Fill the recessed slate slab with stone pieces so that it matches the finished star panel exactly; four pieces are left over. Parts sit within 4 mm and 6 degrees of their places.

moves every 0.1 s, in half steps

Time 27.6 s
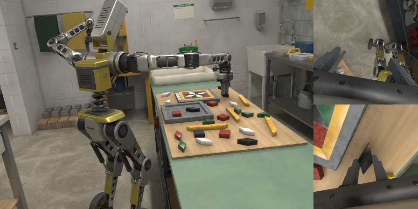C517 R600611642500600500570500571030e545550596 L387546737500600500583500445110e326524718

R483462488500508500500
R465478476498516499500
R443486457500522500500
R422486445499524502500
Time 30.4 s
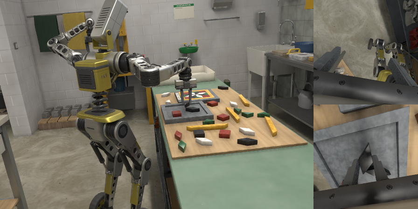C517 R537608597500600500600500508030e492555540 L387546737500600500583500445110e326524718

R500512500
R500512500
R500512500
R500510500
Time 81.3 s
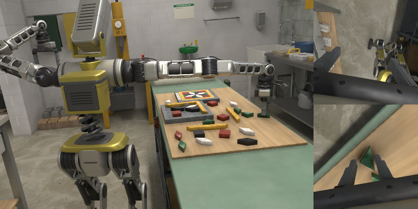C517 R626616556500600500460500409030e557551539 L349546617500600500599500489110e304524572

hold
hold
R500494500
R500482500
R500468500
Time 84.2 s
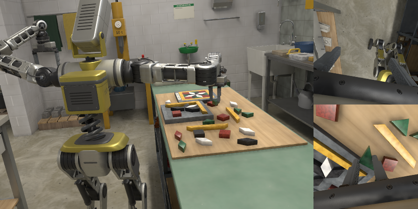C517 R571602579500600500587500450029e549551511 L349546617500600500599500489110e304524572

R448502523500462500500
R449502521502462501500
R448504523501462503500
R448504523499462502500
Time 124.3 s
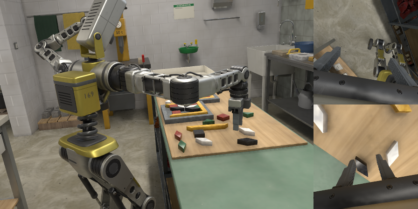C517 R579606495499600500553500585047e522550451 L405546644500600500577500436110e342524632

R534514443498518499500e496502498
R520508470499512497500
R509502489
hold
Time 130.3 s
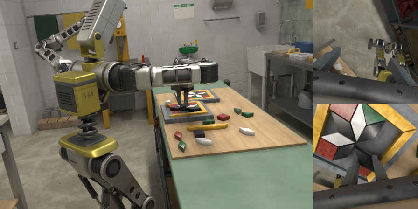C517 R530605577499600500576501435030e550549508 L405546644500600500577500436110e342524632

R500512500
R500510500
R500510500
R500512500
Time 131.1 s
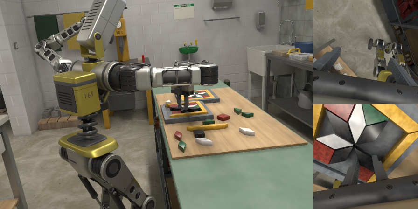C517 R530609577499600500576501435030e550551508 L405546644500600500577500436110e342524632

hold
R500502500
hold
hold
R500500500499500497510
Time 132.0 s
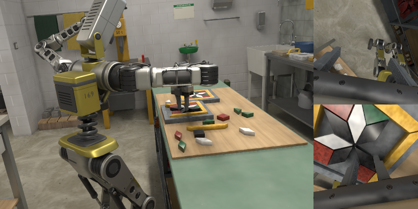C517 R530610577500600500576500435035e550551508 L405546644500600500577500436110e342524632

R500490500
R505482498500502500500
R519482491500506500500
R538486484500510500525e500490476
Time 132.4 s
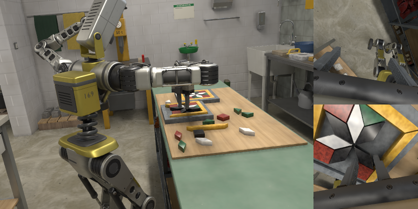C517 R532608576500600500575500433035e550550507 L405546644500600500577500436110e342524632

R562488473500514500500e497490462
R581490466500514500500e494494456
R588494460500514500500e494498456
R588498460500514500500e493498462
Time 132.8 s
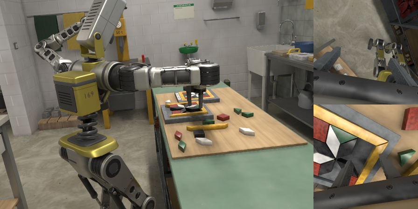C517 R547605570500600500567500426060e549549498 L405546644500600500577500436110e342524632

R590500461500516500500
R590504461500516500500
R590508461500516500500
R584510463499514497500
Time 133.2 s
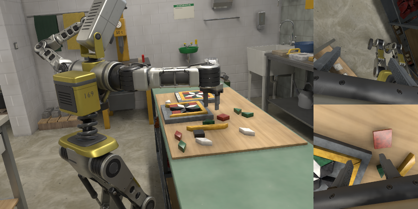C517 R566606562499600500558501419060e548549492 L405546644500600500577500436110e342524632

R568510471499514497500
R547510479501512498500
R524506491
hold
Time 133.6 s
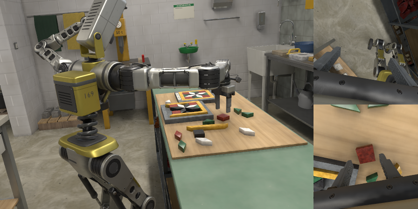C517 R577608557500600500552500414060e548550491 L405546644500600500577500436110e342524632

R500500500
hold
R500504500
R499518502
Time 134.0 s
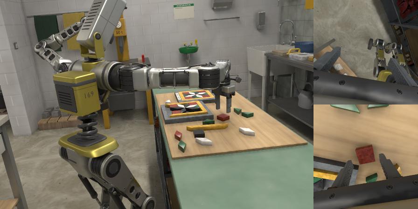C517 R577609557500600500552500415060e548550491 L405546644500600500577500436110e342524632

R499532502
R500534500
R500526500
R500514500
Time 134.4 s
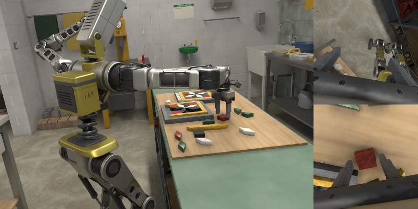C517 R577615557500600500552500415060e548552492 L405546644500600500577500436110e342524632

R500506500
hold
hold
R500500500500500500473
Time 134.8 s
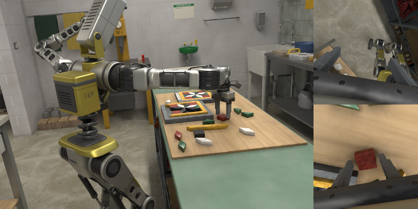C517 R577615557500600500552500415060e548552492 L405546644500600500577500436110e342524632

hold
hold
hold
R500496500
R500486500
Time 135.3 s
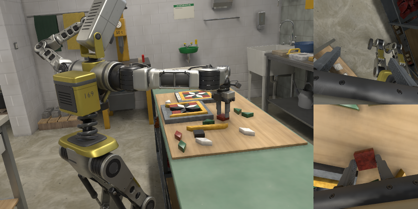C517 R577615557500600500552500415043e548552492 L405546644500600500577500436110e342524632

R500474500
R500458500
R497450503499502502500
R482458512499512502500
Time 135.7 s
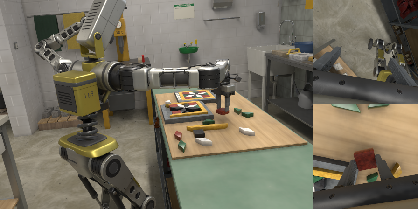C517 R577606558500600500551500414043e548550491 L405546644500600500577500436110e342524632

R459472523500524500500
R434478540500532500500e504488515 Le502500501
R415482552500534500500e506486527
R407492557498534499500
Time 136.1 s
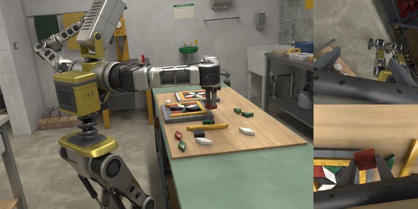C517 R562602567500600500530500405043e548548494 L405546644500600500577500436110e342524632

R411502552500534500500
R430508543499532502500
R452510529501528503500
R476508515502516501500
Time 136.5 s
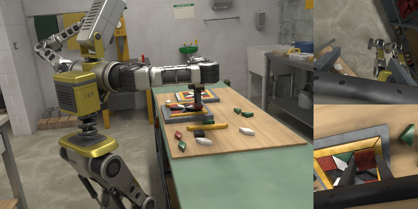C517 R548604574500600500508500400043e550548502 L405546644500600500577500436110e342524632

R492502503500506500500
hold
hold
R502500501
R500504500
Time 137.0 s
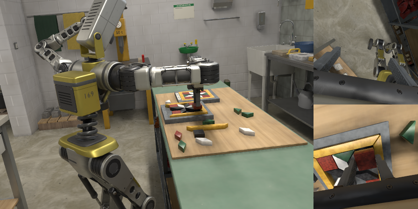C517 R548604575500600500507500400043e550548503 L405546644500600500577500436110e342524632

R500510500
R500512500
R500512500
R500510500
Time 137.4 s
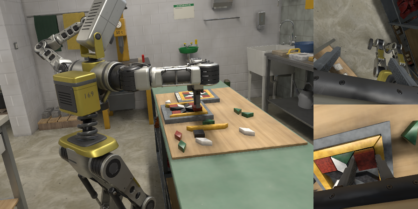C517 R548607575500600500508500400043e550549503 L405546644500600500577500436110e342524632

R500510500
R500512500
R500512500
R500510500
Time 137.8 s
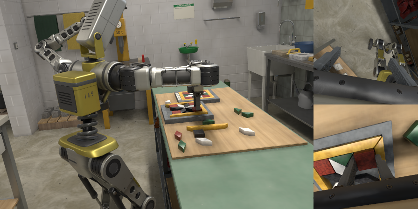C517 R548609575500600500508500400043e550550503 L405546644500600500577500436110e342524632

R500510500
hold
hold
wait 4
R501500498
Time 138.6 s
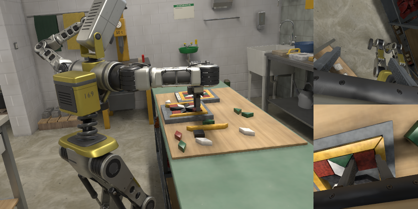C517 R548610575500600500508500400043e550551503 L405546644500600500577500436110e342524632

hold
hold
hold
R500500500500500500510
R500500500500500500504
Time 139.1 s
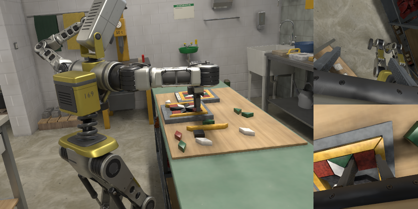C517 R548610574500600500508500400045e550551502 L405546644500600500577500436110e342524632

hold
hold
R500496500
R500488500
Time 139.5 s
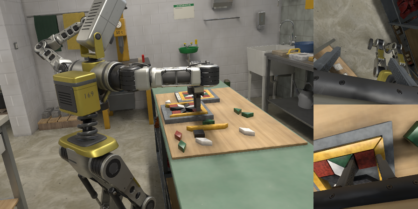C517 R548610574500600500508500400047e550551502 L405546644500600500577500436110e342524632

R501482494
R505484478
R513490456500502500500
R521492433
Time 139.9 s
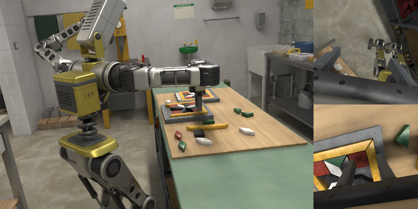C517 R549607570500600500507500400047e549550498 L405546644500600500577500436110e342524632

R524496417500502500500
R526502408500502500500
R524506417500502500500
R520508436500502500500
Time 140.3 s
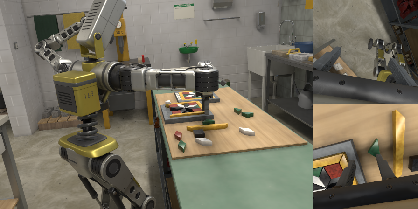C517 R555607550500600500505500400047e544550480 L405546644500600500577500436110e342524632

R512508459
R505504480
R501502494
R500500500
hold
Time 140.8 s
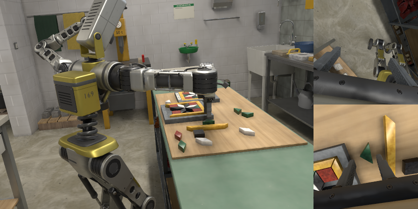C517 R556608546500600500505500400047e542550475 L405546644500600500577500436110e342524632

R500506500
R502522501
R502532501
R501532503
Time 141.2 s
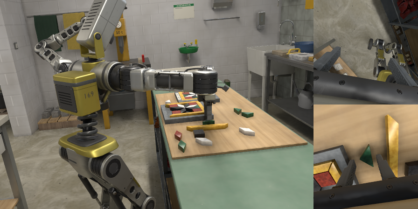C517 R556613546500600500505500400047e542551476 L405546644500600500577500436110e342524632

R500524500
R500514500
hold
R500502500
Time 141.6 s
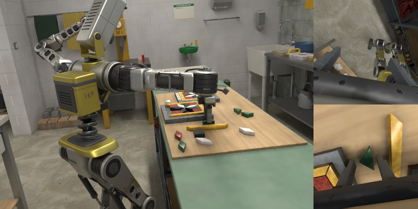C517 R557615546500600500505500400047e542551476 L405546644500600500577500436110e342524632

R500500500500502500472
hold
R500500500500500500500
hold
hold
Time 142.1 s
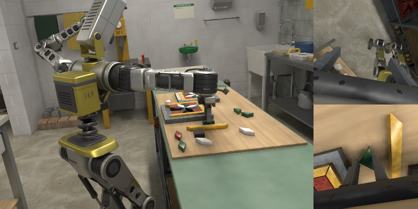C517 R557615546500600500504500400029e542551476 L405546644500600500577500436110e342524632

R500490500
R500478500
R500462500
R498452499
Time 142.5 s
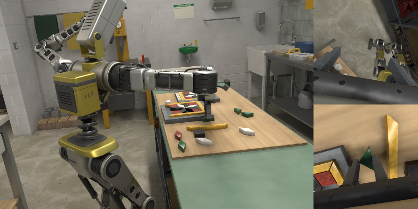C517 R557610546500600500504500400029e542551476 L405546644500600500577500436110e342524632

R490456513
R474468528500498500500
R457476553e520488544 Le500500500
R440480572500498500500
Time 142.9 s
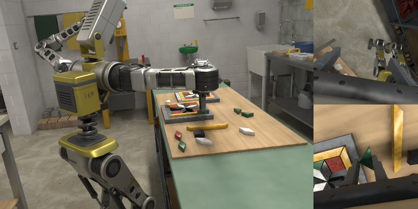C517 R551604552500600500505500400029e544549480 L405546644500600500577500436110e342524632

R431488581500498500500
R429500580
R442508566499498502500
R458512549
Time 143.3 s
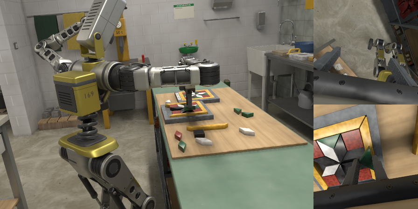C517 R537603568500600499507499400029e549548497 L405546644500600500577500436110e342524632

R477508527502498501500
hold
R500500500
hold
hold
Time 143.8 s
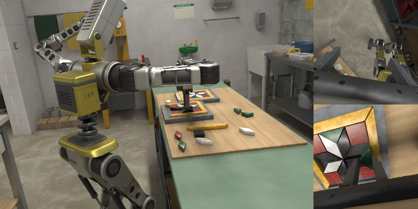C517 R534604572500600500508500400029e549549501 L405546644500600500577500436110e342524632

hold
R500502500
R502506501
R502510501
R500512500
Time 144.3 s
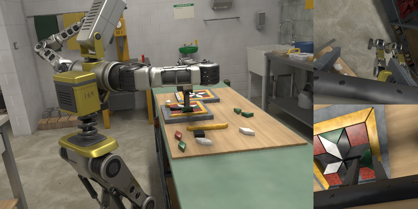C517 R535605572500600500508500400029e549549501 L405546644500600500577500436110e342524632

R500512500
R500510500
R500510500
R500510500
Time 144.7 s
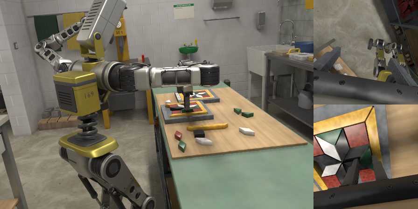C517 R535608572500600500508500400029e549550501 L405546644500600500577500436110e342524632

R500510500
R500512500
R500512500
hold
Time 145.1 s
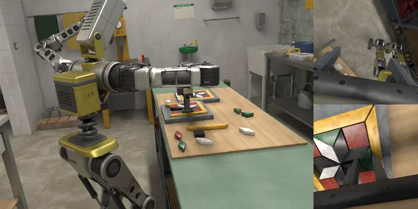C517 R535610572500600500508500400029e549551501 L405546644500600500577500436110e342524632

R500502500
hold
hold
R500500500500500500510
R500500500500500500505
